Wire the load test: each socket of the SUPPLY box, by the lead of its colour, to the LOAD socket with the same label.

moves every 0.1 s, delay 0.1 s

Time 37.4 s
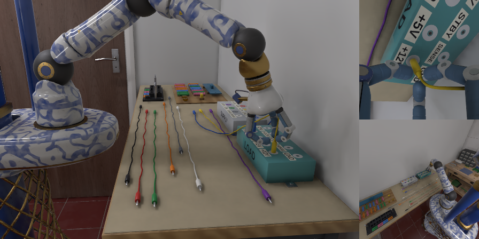C518 R560571421535594503593465508016t500482633i514508633m487508632e475484461

Ri500501500
Ri499500500
R497496500t500495499i504502499m495503500
R491489500t500493499i505503499m494503500
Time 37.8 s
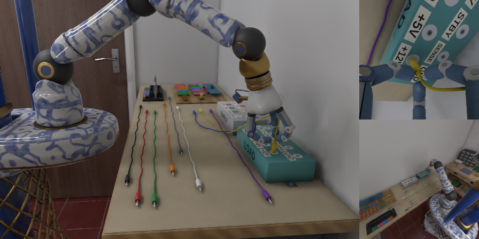C518 R560571421535594503593465508015t500485633i514508633m487508632e475484461

R482479499
R475469498
R471462498
R471459499
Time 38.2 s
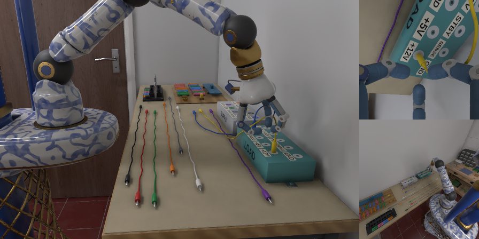C518 R553562421535594503593465508027t500478632i519511632m482510632e469476462

R472459498
R473458498
R476468498
R480489499
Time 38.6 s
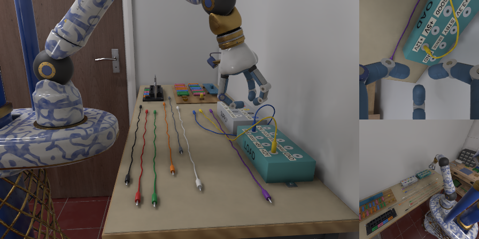C518 R541544420535594503593465508028t500478632i519511632m481511632e456464464

R487506499
R495514499
R499513500
R500507500
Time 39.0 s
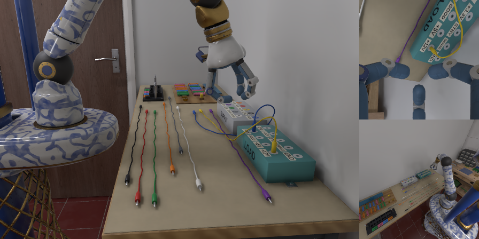C518 R535544419535594503593465508028t500478632i519511632m481511632e452461464

hold
hold
hold
B500497500
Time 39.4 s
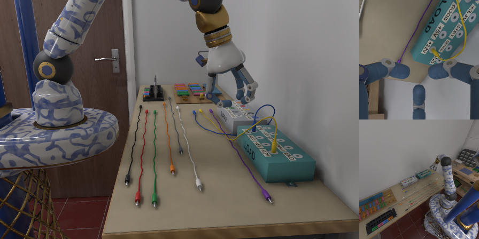C518 R535546419535594503593465508028t500478632i519511632m481511632e452461464

B502489500
B503480500
B503480500
B502489500
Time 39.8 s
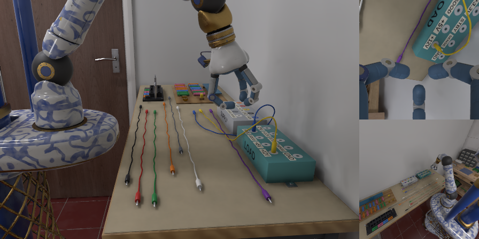C518 R536546414535594503593465508028t500478632i519511632m481511632e453461460

hold
hold
hold
hold
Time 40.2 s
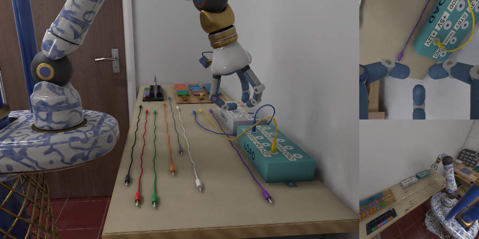C518 R537546413535594503593465508028t500478632i519511632m481511632e454461457

hold
hold
hold
R501499499499494502500
R503499496498488504500
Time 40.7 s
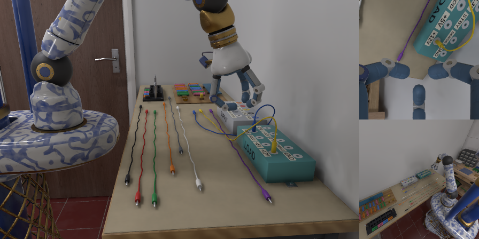C518 R537546412535594503593465508028t500478632i519511632m481511632e454461457

R508507490496481505500
R513518484495475507500
R516526481495473508500
R517529479495473508500
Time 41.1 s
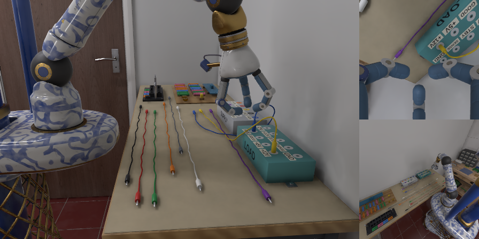C518 R540549409526596506590474534028t500478632i519511632m481511632e461467452

R517531478494473508500
R517534478494473507500
R517538479494473507500
R516540481495474507500
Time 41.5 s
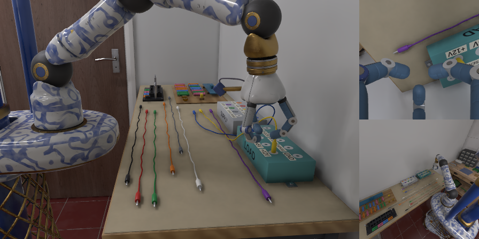C518 R547563399511599506571488570028t500478632i519511632m481511632e475485441

R513539486496479505500
R509535490497486503500
R504527496497492502500
R502520499498496501500
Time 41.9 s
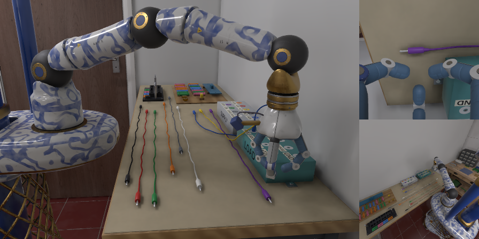C518 R552580393501600501546498589028t500478632i519511632m481511632e482505433

R500510500499498500500
hold
hold
hold
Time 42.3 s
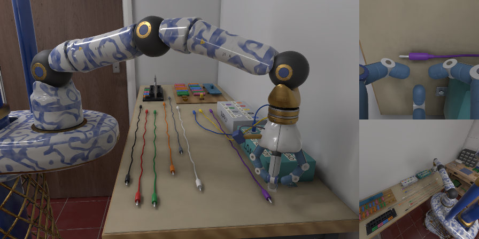C518 R552585392500600500542500591028t500478632i519511632m481511632e483508433

R498501500
R495504500
R492507499
R491509499
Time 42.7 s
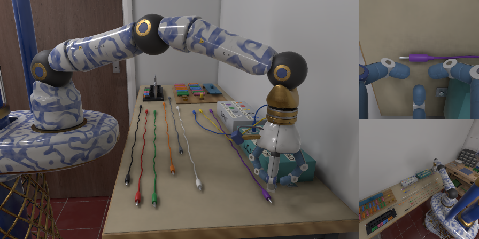C518 R551586392500600500542500591028t500478632i519511632m481511632e483507434

R492510499501501500500e500497504
R494511500
R497511500500500500500
R499508500
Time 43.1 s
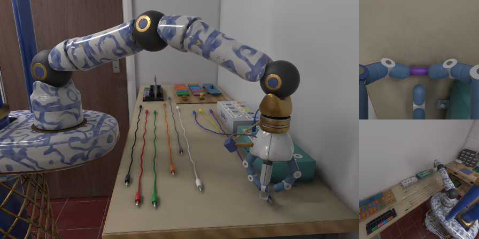C518 R548590392500600501543499590028t500478632i519511632m481511632e483505435

R500505500
R500503500
hold
hold
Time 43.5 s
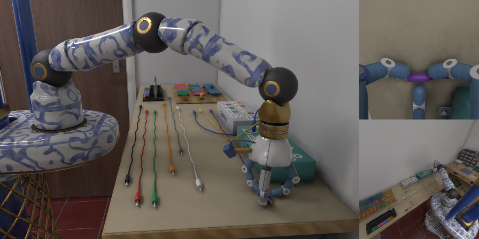C518 R548593392500600500543500590028t500478632i519511632m481511632e483506435

R500500500t500503500i498499500m502499500
Rt500505500i496497500m504498500
Rm504498500
Rt500504500i496497500m504498500
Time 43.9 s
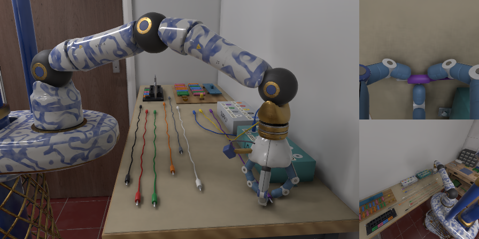C518 R548593392500600500543500590024t500480632i517510632m483510632e483506435

Rt500503500i496498500m504498500
Rt500503500i496498500m501500500
Rt500499500i499500499m502499499
Rt500501498i497499497m505497496
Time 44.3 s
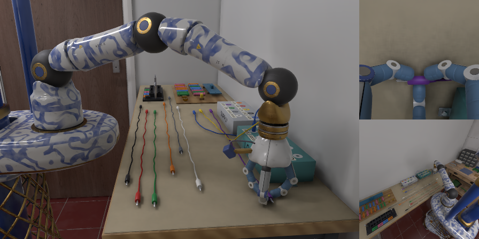C518 R548593392500600500543500590016t500484632i514508633m486508633e483506435

Rt500503497i494497495m508495494
Rm507496495
Rt500504498i494498497m507496496
Rt500503499
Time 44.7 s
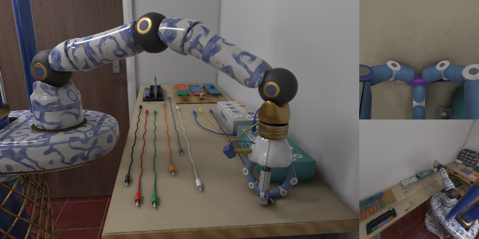C518 R548593392500600500543500590013t500485631i512505630m487508632e483506435

hold
Rm508496496
hold
hold
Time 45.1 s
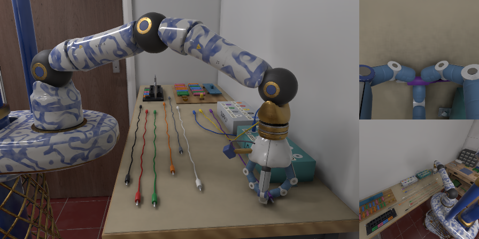C518 R548593392500600500543500590012t500486631i512505630m487508632e483506435

R497497499500503500500
R494495497500507500500
R490495496500511500500
R486498495500515500500i494500498
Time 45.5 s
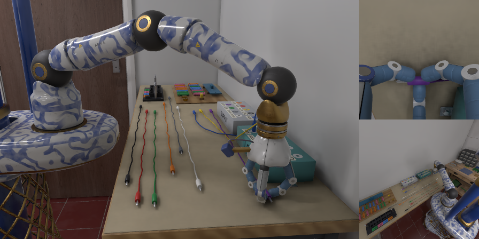C518 R547592391500600500547500588012t500486631i512505631m487508632e483505435

R485499495500516500500
R485499495500516500500i494501497m507495495
R489501496500513500500
R492503497500508500500t500502499i496501498m506496496
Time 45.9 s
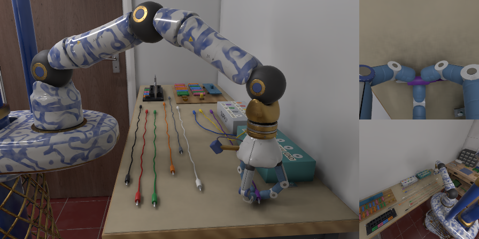C518 R541592389501600500566499575012t500486631i512505631m487508632e481499436

R496503498500504500500t500501500i499500500m502499499
Rt500499500i501500500m500501500
Ri501501500m499501500
Rt500498500i502501500m499501500
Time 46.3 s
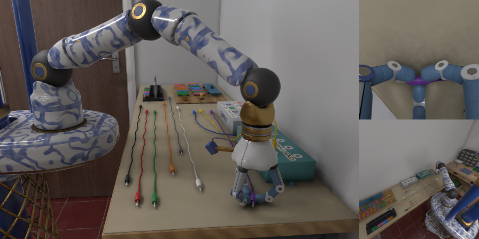C518 R539593388501600500572499569013t500485631i512505631m486508633e481499436

Rt500497500i502502500m498501500
Rt500495500i505504500m496502499
Rt500495501i505504501m496502500
Ri504504501
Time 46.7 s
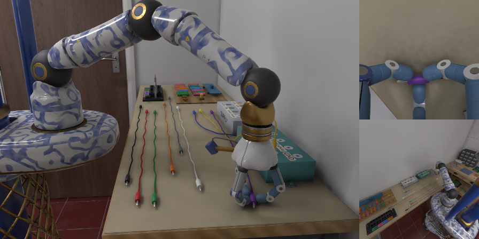C518 R539593388501600500572499569020t500482631i515507631m484510632e481499436

hold
hold
hold
R500499500
R500497500
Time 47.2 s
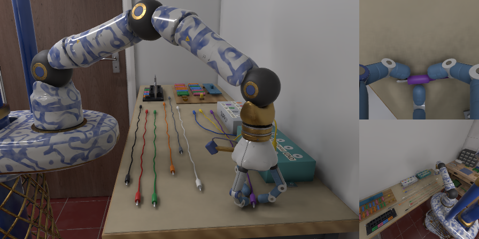C518 R539593388501600500572499569027t500478632i519510632m481511632e481499436

R500496500
hold
hold
hold
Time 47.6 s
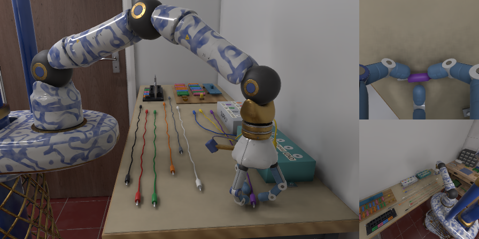C518 R539592388501600500572499569027t500478632i519510632m481511632e481498436

R500493501496495503500
R500485503491490505500
R500481506486484508500
R499481508482479510500
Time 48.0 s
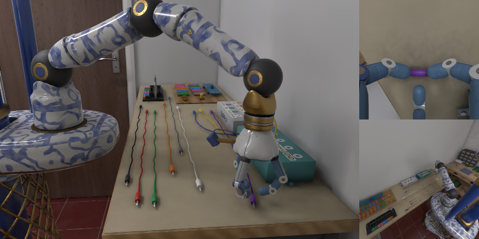C518 R539588389496600491564509576027t500478632i519510632m481511632e481497440

R500481510480477511500
R499482510480477511500
R499487509483480510500e500496540
R499492507486484508500e501500534
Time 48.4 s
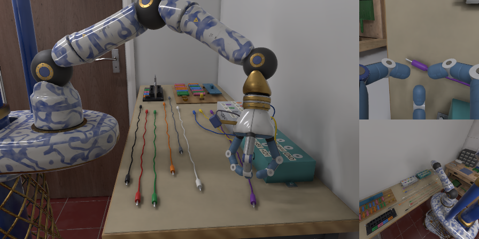C518 R538580392490592462533539586027t500478632i519510632m481511632e482492456

R499499505489488506500
R500503503492491504500
R500503501495495502500
R500501500498499501500
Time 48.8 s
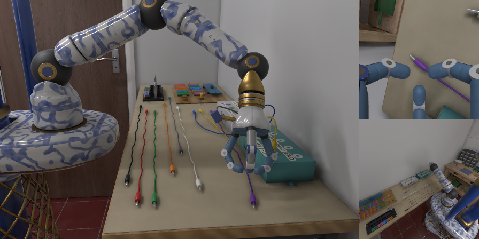C518 R538580393491585447515553583027t500478632i519510632m481511632e482493467

hold
hold
R500504498
R501508496
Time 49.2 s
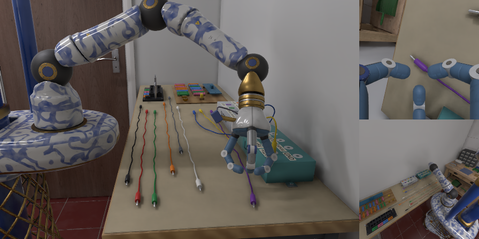C518 R538580393491584446515554583027t500478632i519510632m481511632e482493468

R502512493
R502514491
R502516490
R503517492
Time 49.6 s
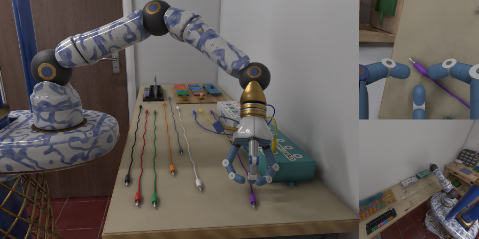C518 R539585390490584447515554583027t500478632i519510632m481511632e484497465

R502514494
R501510497
R500509499
R500509499
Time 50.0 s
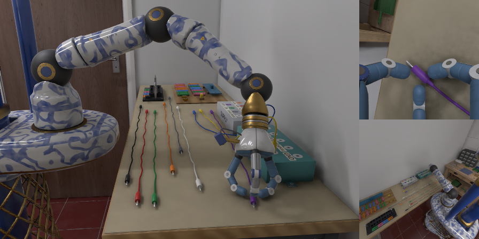C518 R539591388490584447515554583027t500478632i519510632m481511632e486501463

R500506500
Rt500503500i498500501m501500501
Rt500506500i496500501m504500501
Ri496500501m504500501
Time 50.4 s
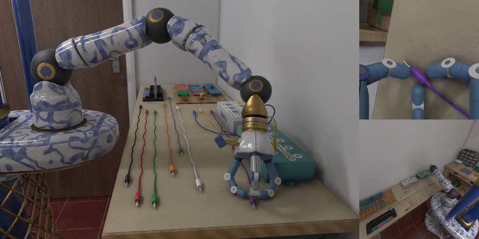C518 R540592388491584447515554583024t500480632i519508632m481509632e486502463

Rt500504500i495500501m504500501
Rt500503500i495500500m505500500
Rt500503500i495500500m505500500
Rt500504500i495500500m505499500
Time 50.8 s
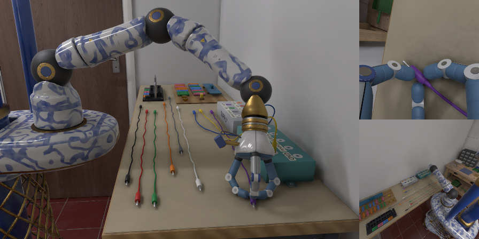C518 R540592388491584447515554583015t500485632i515506632m485507632e486502463

Rt500498501i495499501m504499501
Rm500501500
R499504499500500501500t500500499i499501499m502501499
Rt500504498i497500497m504500497
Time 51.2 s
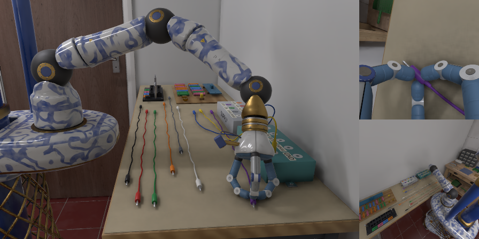C518 R540592388491584447515554583012t500485632i511504633m487505632e486502463

Ri496500497m505500498
Rm506499498
Ri494499497m506499497
Rt500502500i493498496m507498496
Ri493498495m508498495
hold
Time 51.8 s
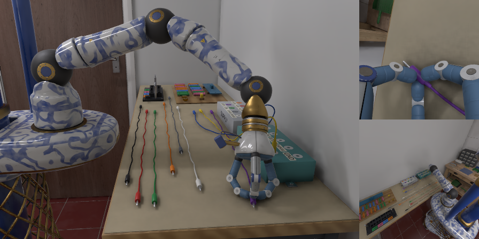C518 R540592388491584447515554583009t500488630i511505632m487505632e486502463

R499503499
R499500499
R499496499
R500491499
R500486499i492498495
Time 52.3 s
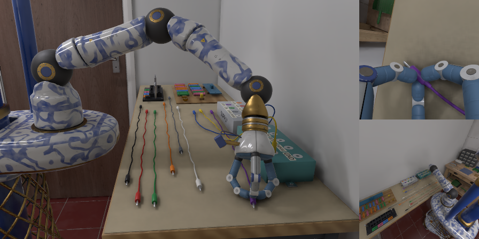C518 R539592388490584447515554583009t500488630i512505632m488505632e486502463

R500480499502502498500
R500472500504506495500m508498495
R503460504507510492500
R507451511510514489500e485473492
